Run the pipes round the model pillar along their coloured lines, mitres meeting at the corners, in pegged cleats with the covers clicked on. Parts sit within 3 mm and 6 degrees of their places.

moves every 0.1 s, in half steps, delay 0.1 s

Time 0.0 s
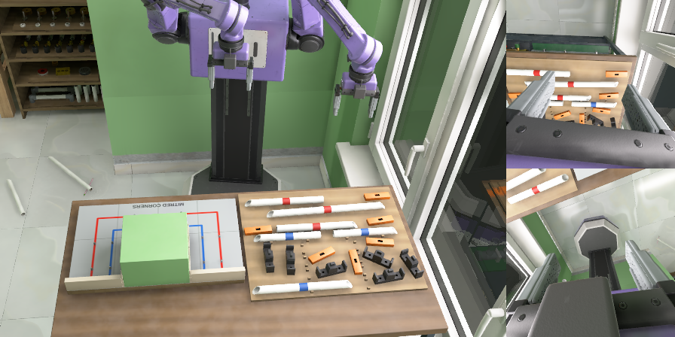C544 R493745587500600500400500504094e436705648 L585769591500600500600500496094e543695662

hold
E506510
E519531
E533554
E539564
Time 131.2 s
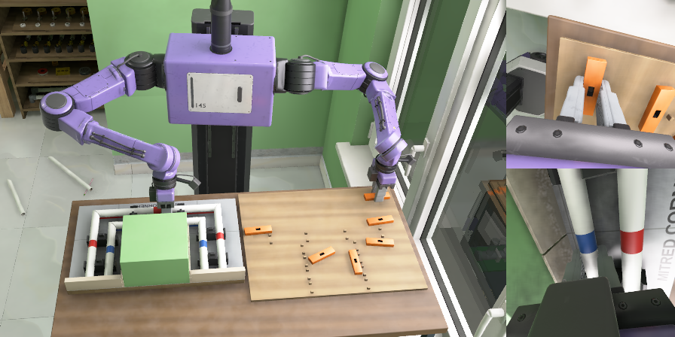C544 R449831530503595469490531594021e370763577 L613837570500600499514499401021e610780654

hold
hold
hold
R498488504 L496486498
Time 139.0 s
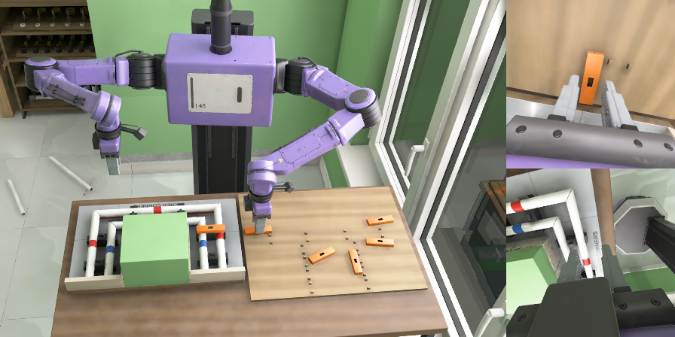C544 R412792548499600500490500599031e354752606 L516832531500600500517500401033e585745567

L500530500
hold
hold
L499502502500500500467
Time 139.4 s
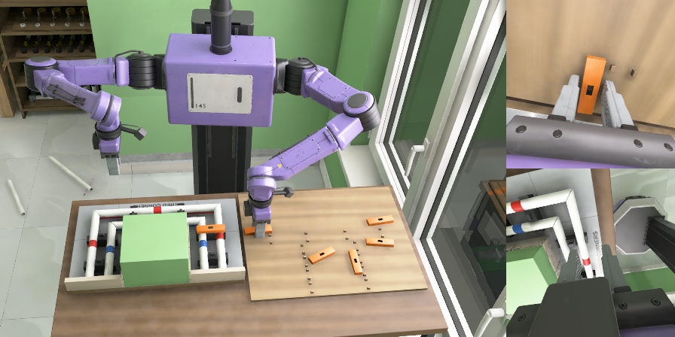C544 R412792548499600500490500599031e354752606 L517837531500600500517500401033e584747566

hold
hold
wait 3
L500474500e508494506
L495444496e507482508
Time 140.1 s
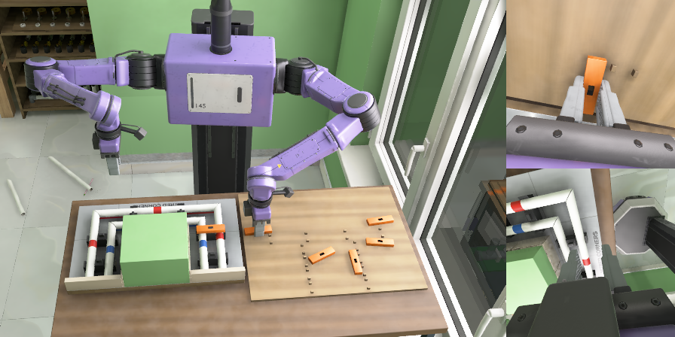C544 R412792548499600500490500599031e354752606 L516837531500600500517500401021e585747566

L478408477
L455392455500502500500
L424400427500504500500
L401422405500506500500e393480455
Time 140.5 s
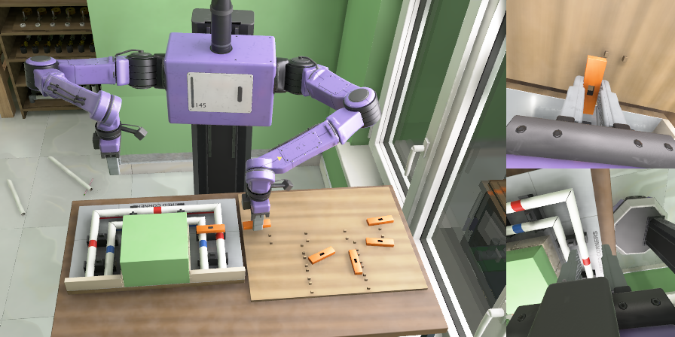C544 R412791548499600500490500599031e354751606 L513823527500600500516500401021e580741565

L385444392500506500500e370500448
L379458385499506502500e359518452
L387482392499506502500e357532460
L402506408e367546469
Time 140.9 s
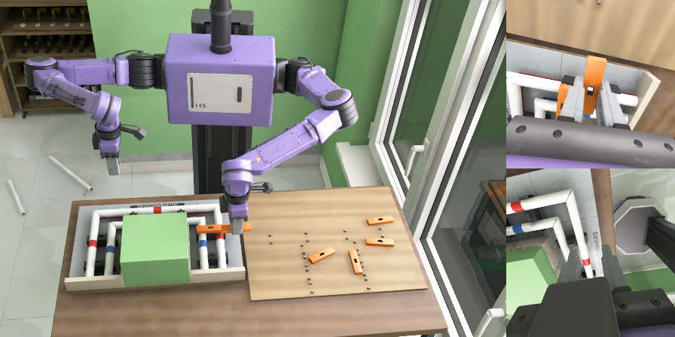C544 R412792548499600500490500599031e354752606 L495814510501600501513501401021e558742557

L432532438497504501500
L461548464
L485540484
L498526495
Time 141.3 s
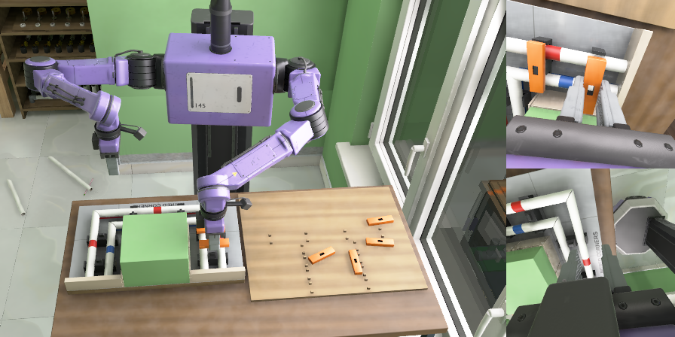C544 R412792548499600500490500599031e354752606 L484818500500600501511501401021e546748554

hold
hold
hold
hold
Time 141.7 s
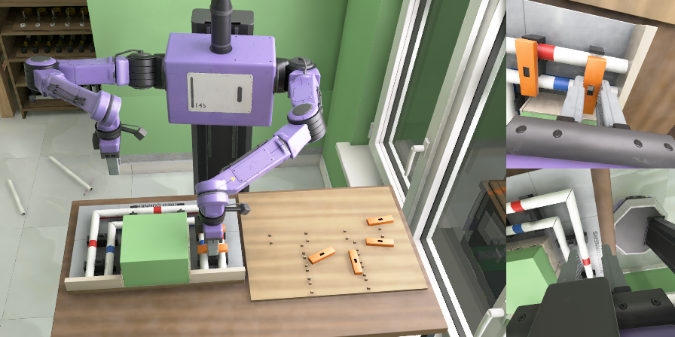C544 R412792548499600500490500599031e354752606 L484820500500600500511500401021e546749554

L501508498
L501514498501500503500
L501518498
L501518498
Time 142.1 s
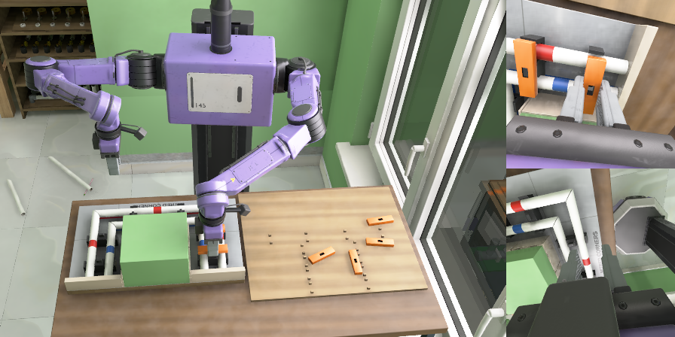C544 R412792548499600500490500599031e354752606 L484821500500600500511500401021e545750554

L500518500
L500520500
L500522500
L500526500
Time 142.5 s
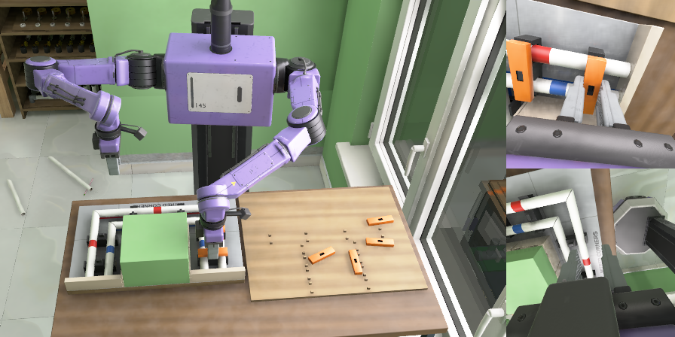C544 R412792548499600500490500599031e354752606 L484824499499600501511501401021e545752554

L500526500
L500532500
L500532500
L500528500
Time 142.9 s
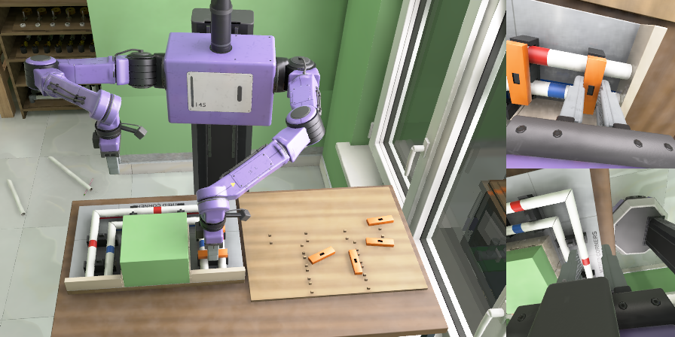C544 R412791549499600500490500599031e354751606 L484825499499600500511500401021e545752554

L500518500
L500508500
L500500500
L500494500
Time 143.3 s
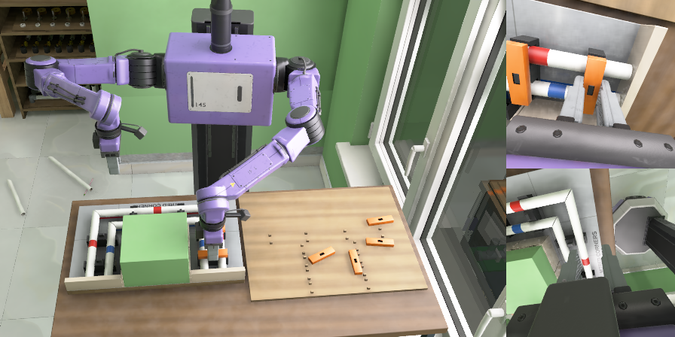C544 R412792548499600500490500599031e354752606 L484825499500600500511500401021e545752554

Le506500501
L500494500
hold
L500496500
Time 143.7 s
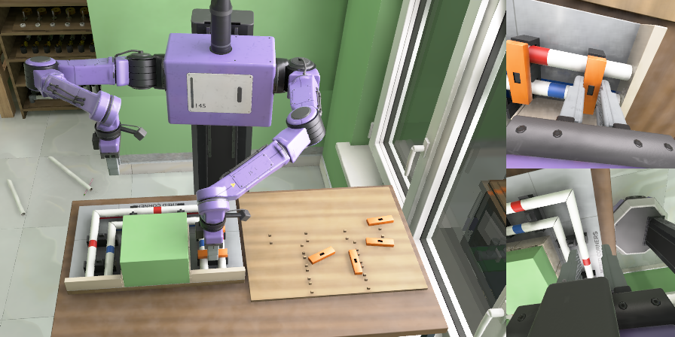C544 R412792548499600500490499599031e354752606 L484825499499600501511501401021e545752554

hold
hold
L500504500
L500508500499500502512
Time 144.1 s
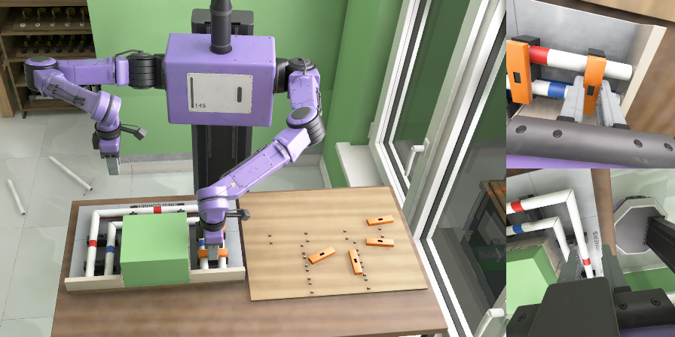C544 R412792548499600500490500599031e354752606 L484825499499600501511501401021e545752554

hold
L500506500
hold
L502498501
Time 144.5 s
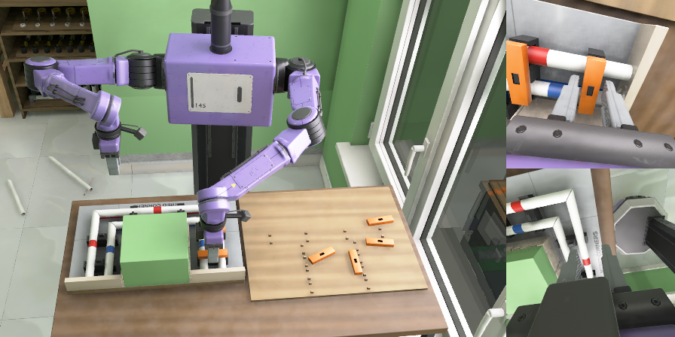C544 R412792548499600500490500599031e354752606 L484826499498600500511500401033e546752554

L505478503
L520458505500502500500
L559460512e563472507
L605476520501504498500e603476515
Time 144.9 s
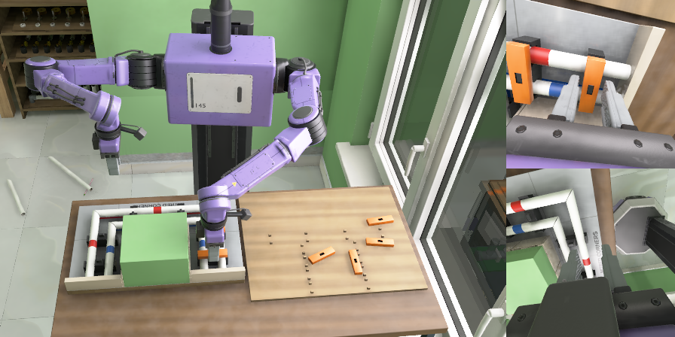C544 R412792548499600500490499599031e354752606 L485822500498600500510500401033e549749554

L641494528501506498500e634486525
L660502530
L666506533500506500500
L665508534500506500500e636496559
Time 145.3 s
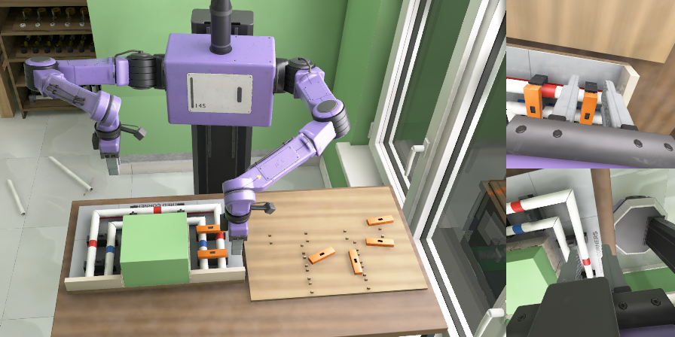C544 R412792548499600500490499599031e354752606 L507821504499600500508500400033e571746559

L665508534501508498500e630508567
L667508535
L667508533503506499500
L669508534503506499500
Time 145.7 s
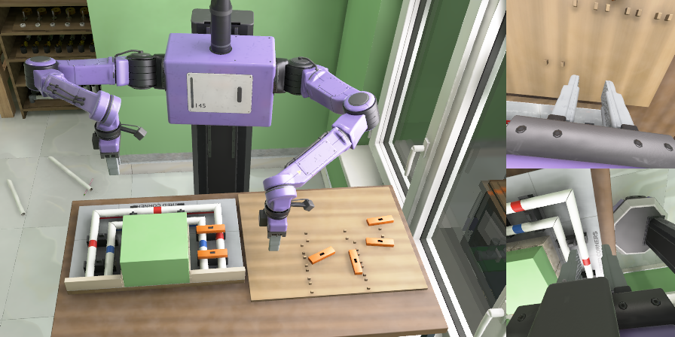C544 R412792548500600500490500599031e354752606 L533822509499600500504500400033e591747571

L669510534501508498500e593522589
L667510533e583524591
L667508533501506498500e575530594
L669508534501506498500
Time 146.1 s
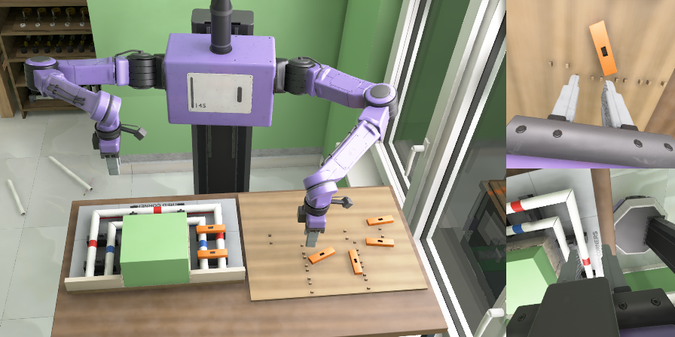C544 R412792548499600500490500599031e354752606 L556823513499600500501500400033e602750582

L669508534501506498500
L667508535501506498500
L661510533501506498500
L649514531501506498500
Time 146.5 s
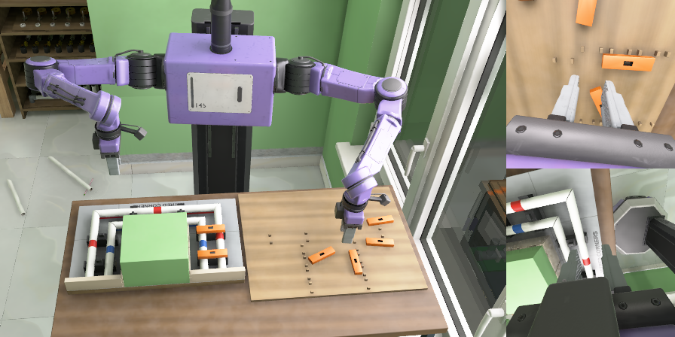C544 R412792548499600500490500599031e354752606 L586824519499600500497500400033e613755599

L611526523
L567538513
L530534507
hold
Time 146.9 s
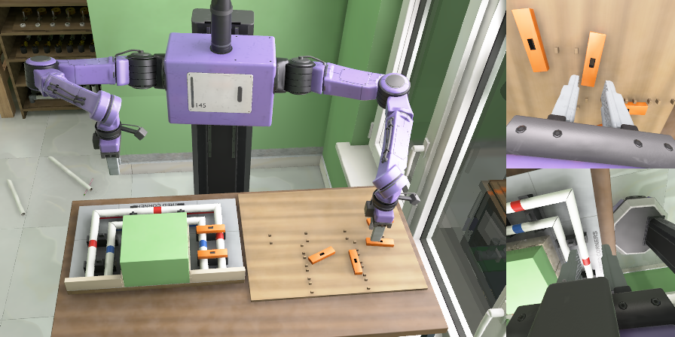C544 R412791548499600500490500599031e354752606 L603828523499600500495500400033e615757604

hold
hold
hold
L498514499
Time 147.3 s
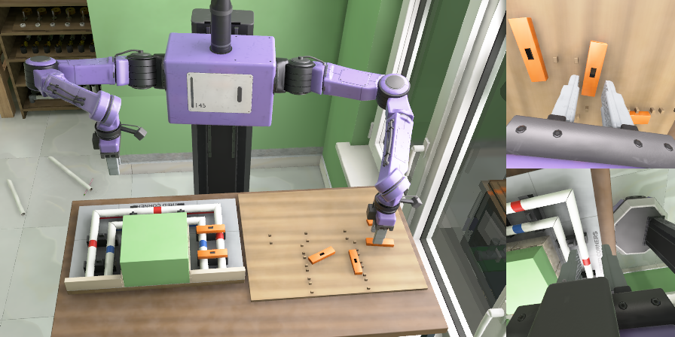C544 R412792548499600500490500599031e354752606 L604830523500600500495500400033e615757604

L498528499
L498538499
L498536499
L500526500
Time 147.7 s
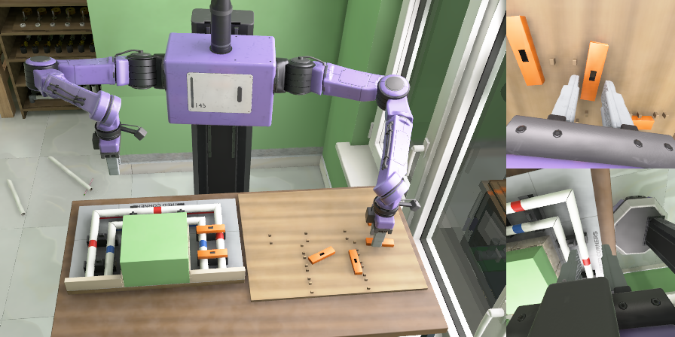C544 R412792548499600500490500599031e354752606 L604835523500600500495500400033e615758603

hold
hold
L499500502498502499467
hold
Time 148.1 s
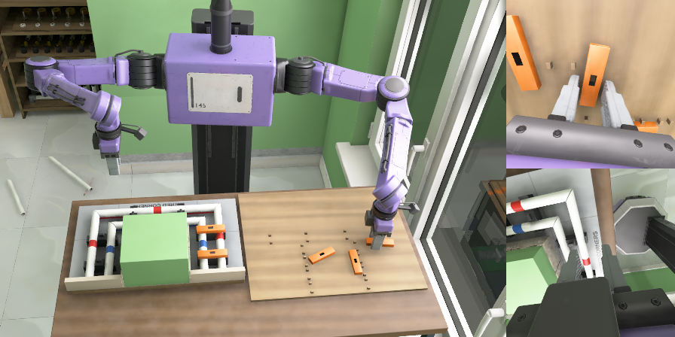C544 R412792548499600500490500599031e354752606 L604837523500600500495500400033e615758603

L500500500
L500500500500500500500
hold
hold
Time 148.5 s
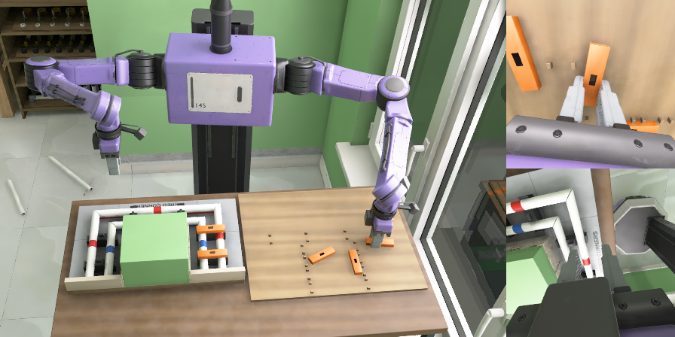C544 R412792548499600500490500599031e354752606 L604837523500600500494500400021e615758603

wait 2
L494476499500498500500
L482456501500492500500
L439446503500478500500e501494503
L395456509500464500500e496494489
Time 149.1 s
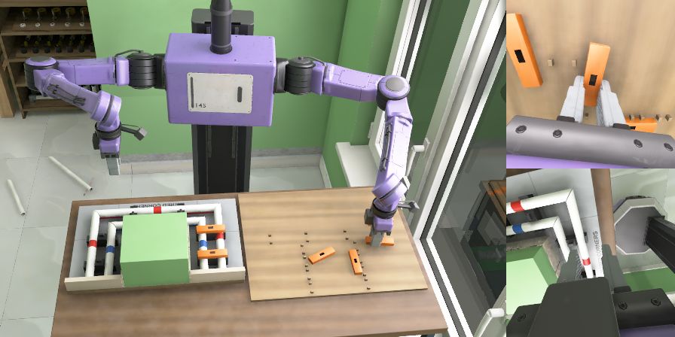C544 R412792548499600500490499599031e354752606 L602833523500600500497500400021e615757604

L358466511500452500500
L339472514502446501500
L332476515502444501500
L330476514502442501500
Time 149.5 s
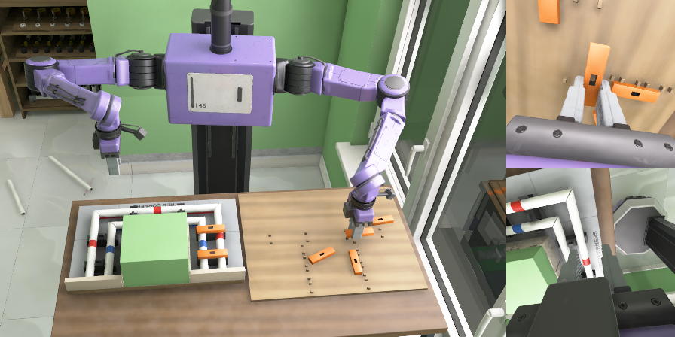C544 R412792548499600500490499599031e354752606 L580827524501600500522499402021e613755599

L330476514501442503500e457466425
L330476514501442503500e450462422
L330478516499442502500e439460417
L330478516500440500500e426454413
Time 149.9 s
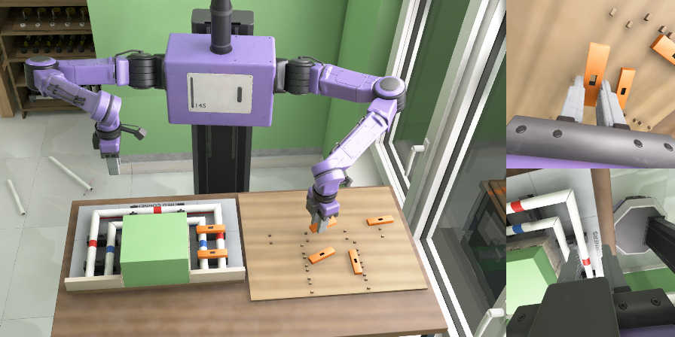C544 R412792548499600500490500599031e354752606 L554823526500600500551500414021e606748586

L330476516500440500500e414448414
L330476514499440502500e399452414
L330476514501442503500e389450420
L330476514501442503500e378454426
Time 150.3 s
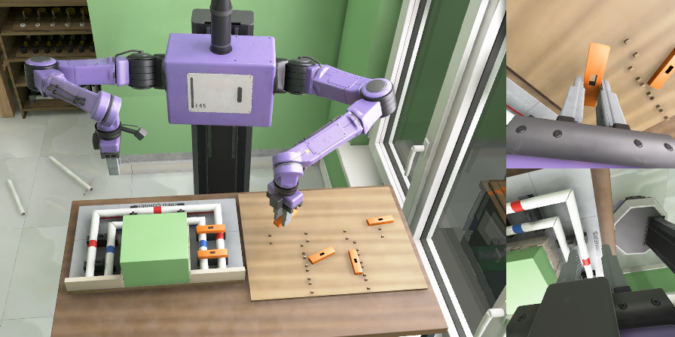C544 R412792548499600500490499599031e354752606 L527819529501600500576499435021e591740572

L330476514501442503500e367452436
L329476513499442502500e360456446
L329476513499440502500e352460458
L328476515499440502500e347468469
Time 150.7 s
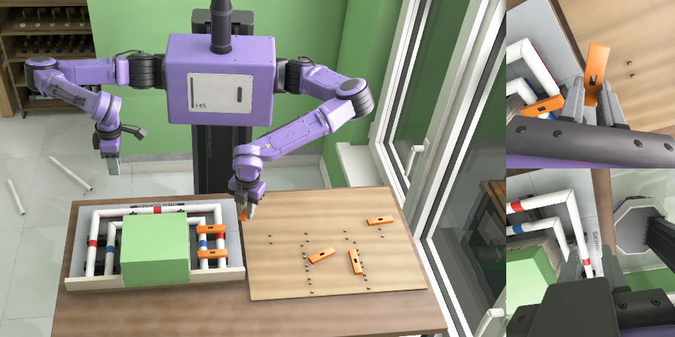C544 R412792548499600500490499599031e354752606 L500816531501600501593499463021e569733563

L329474513499440502500e344474480
L331478512499442502500e345482492
L346496513499448502500e356498497
L370520510499456502500e377514500
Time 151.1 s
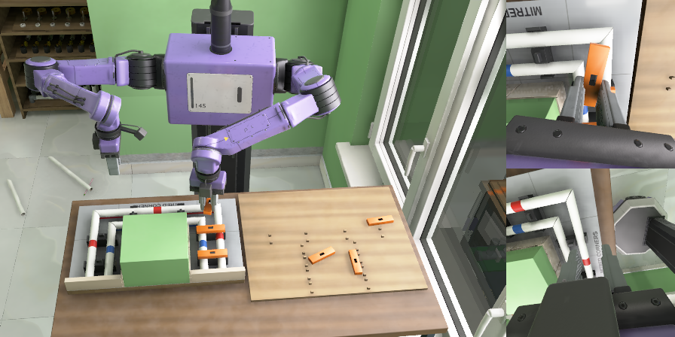C544 R412792548499600500490500599031e354752606 L473812533501600501600499494021e544730560

L411540507499470502500e413528497
L450550503
L480540500
hold
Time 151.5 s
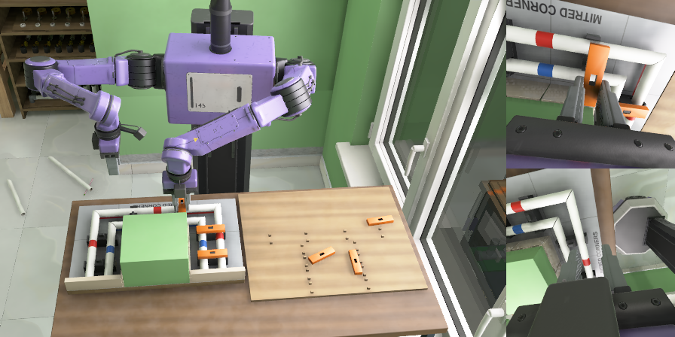C544 R412792548499600500490500599031e354752606 L459818534501600501599499511021e533734560

hold
hold
hold
L500506500499500502500
L500514500499502502500
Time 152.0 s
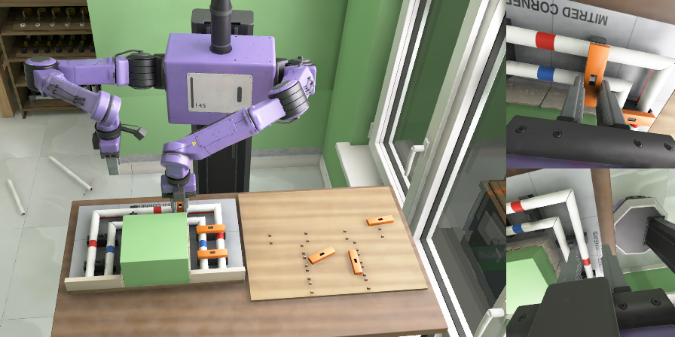C544 R412792548499600500490500599031e354752606 L459820534500600500599500511021e532734560

L500518500
L499518502
L499518502
L502520501
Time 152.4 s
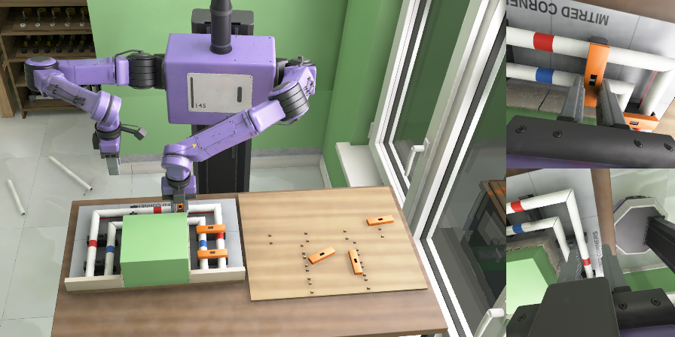C544 R412792548499600500490500599031e354752606 L459823534500600500599500510021e532735559

L502522501
L500524500
L500524500
L500530500
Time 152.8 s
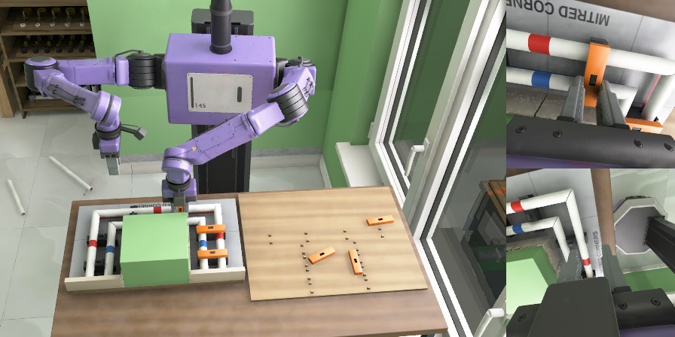C544 R412791548499600500490500599031e354752606 L459825534500600500599500510021e531736559

hold
hold
L500516500
L500506500
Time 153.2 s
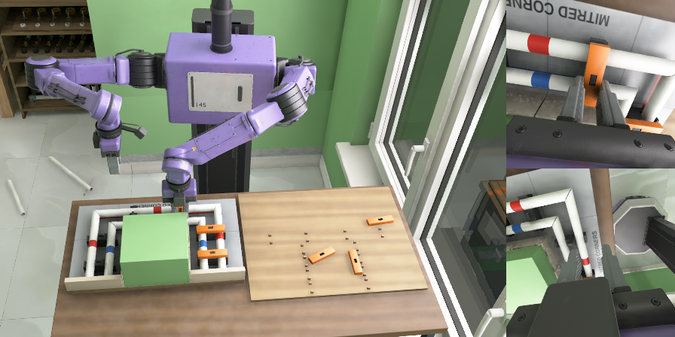C544 R412791549499600500490500599031e354752606 L459825535500600500599500510021e531737559

L500498500e504498500
L500492500e506496501
Le504498500
hold
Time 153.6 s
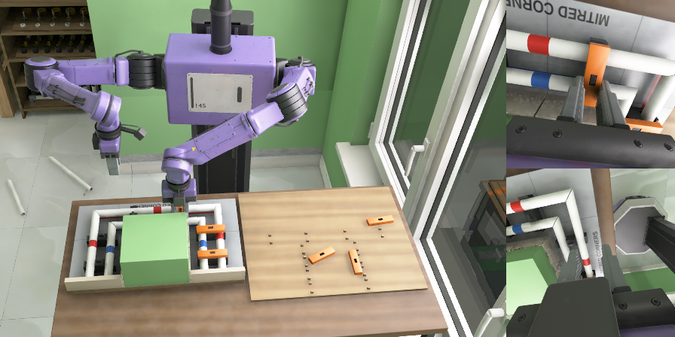C544 R412792548499600500490499599031e354752606 L459825534500600500599500510021e532736559

L500494500
hold
hold
hold
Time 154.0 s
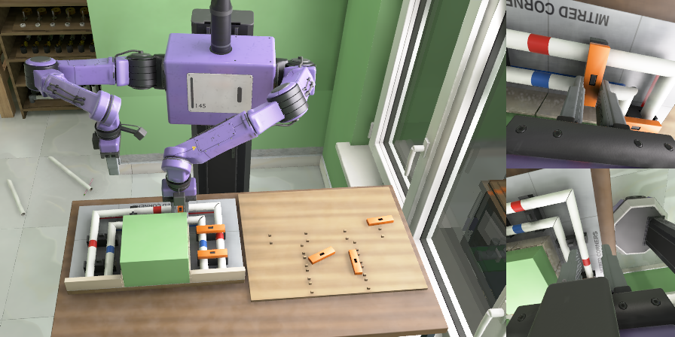C544 R412792548499600500490500599031e354752606 L459824534500600500599500510021e532736559

L500504500
L500508500499500502512
hold
hold
hold
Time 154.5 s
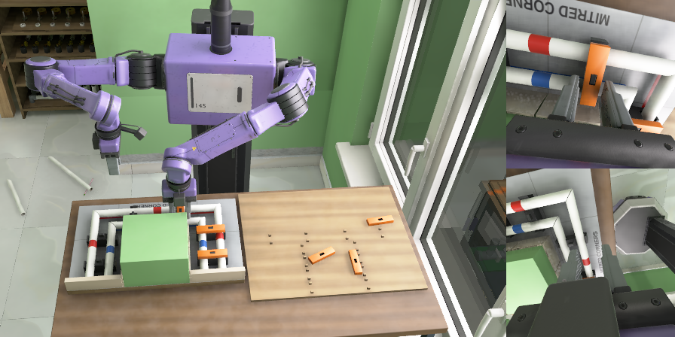C544 R412792548499600500490500599031e354752606 L459825534499600500599501510033e532736559

L500498500
L502474501500498500500
L513450501500496500500e519472507
L551438504500484500500e552452511
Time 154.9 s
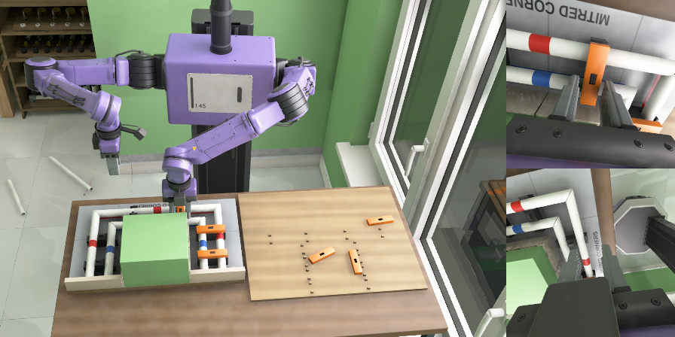C544 R412792548499600500490499599031e354752606 L459822534499600500599501511033e533734560

L596446507500470500500e587442516
L637468508500456500500e615440523
L660490510500450500500e628448528
L671504511503446499500e631456536
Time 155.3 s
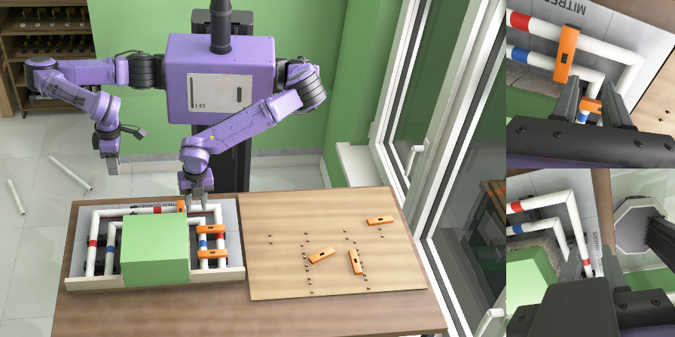C544 R412792548499600500490500599031e354752606 L477816535499600499595501530033e549725563

L675510513503444499500e632466544
L677512514503444499500e630472553
L677514514501444498500e628480562
L678514514501444498500e625490569
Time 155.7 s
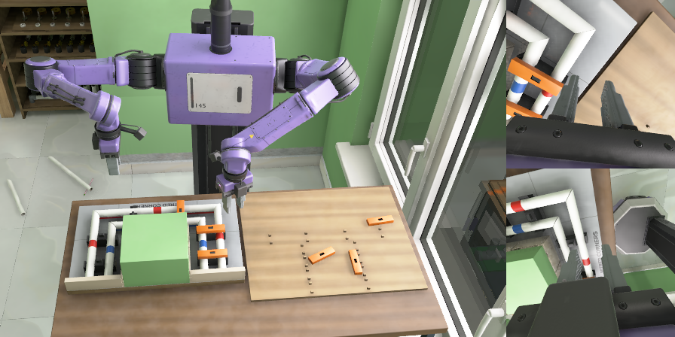C544 R412792548500600500490500599031e354752606 L505817537499600499582501557033e570720571

L677514514501444498500e623498577
L677514514503444499500e617506585
L677514514503444499500e612514592
L677514514501444498500e607522598
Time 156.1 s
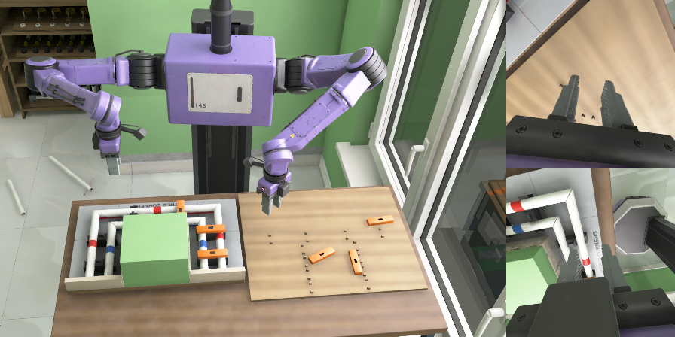C544 R412792548500600500490499599031e354752606 L533819539499600499561501579033e589721584

L677514514501442498500e600532604
L677514514501444498500e590538606
L677516514501444498500e577544604
L677516514501444498500e566546601
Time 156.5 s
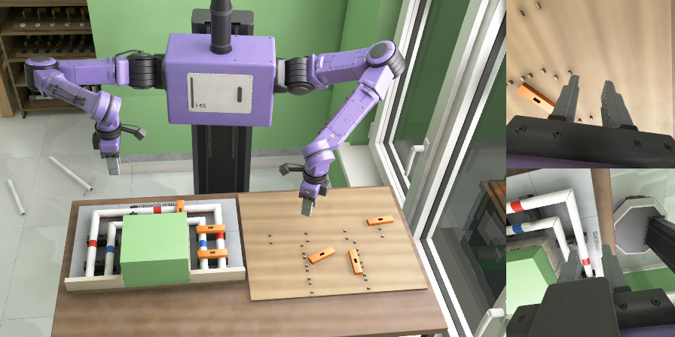C544 R412792548499600500490500599031e354752606 L560821540499600499534501594033e605726601

L677516514503444499500e545530589
L674516515503444499500e499470555
L675516513503444499500e467430524
L675512513502444496500e453422500
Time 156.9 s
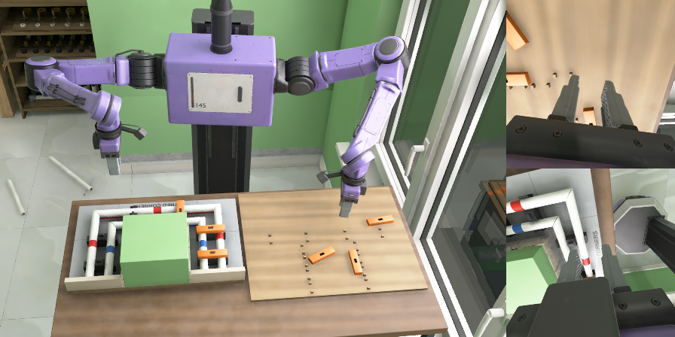C544 R412791548499600500490500599031e354752606 L584824542498600500508500600033e610729611

L665512510500448496500e458442485
L626524508499462497500e470466470
L582538505499476497500e478486461
L539534502
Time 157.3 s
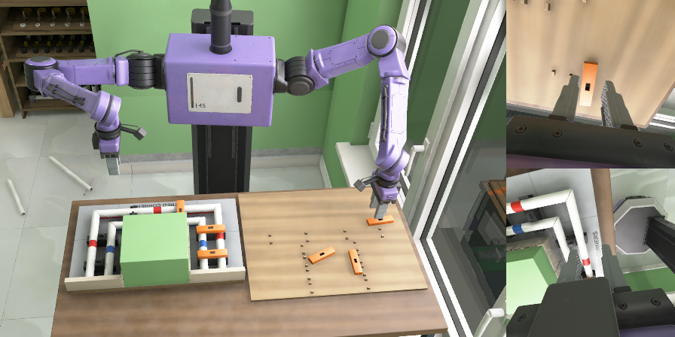C544 R412791548499600500490500599031e354752606 L609827544499600500480500598033e603719608

hold
hold
hold
hold
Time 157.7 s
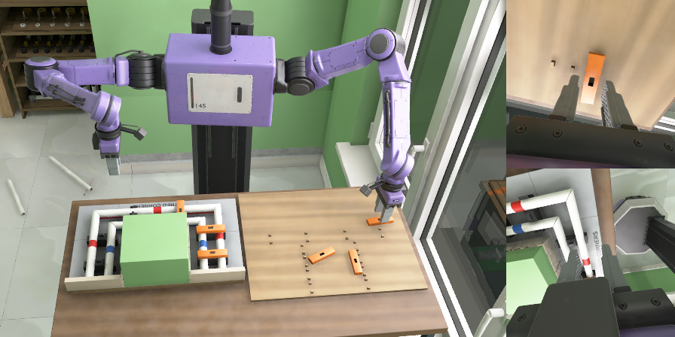C544 R412792548499600500490500599031e354752606 L611830544500600499478500598033e602719606

hold
L500514500e494500484
L502528501e489502471
L502538501e492506465
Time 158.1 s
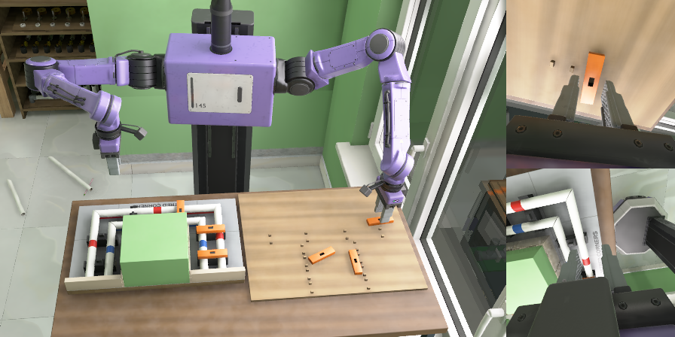C544 R412791548499600500490500599031e354752606 L611832544500600500479500598033e602719605

L502538501501500498500e497512472
L502526501e501512483
Le502508492
L499504502500500500500
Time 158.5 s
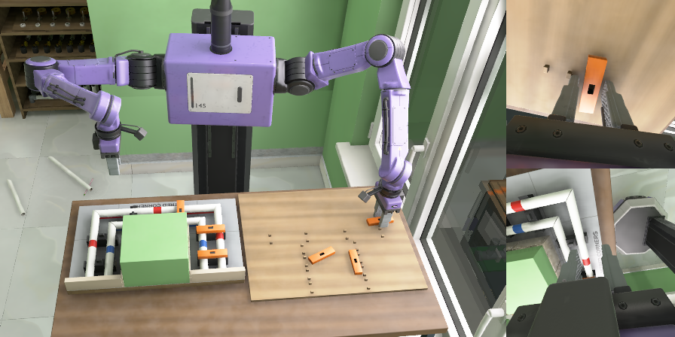C544 R412792548499600500490499599031e354752606 L611836544500600500479500598033e601720601

L500500500500500500467
hold
L500500500
hold
hold
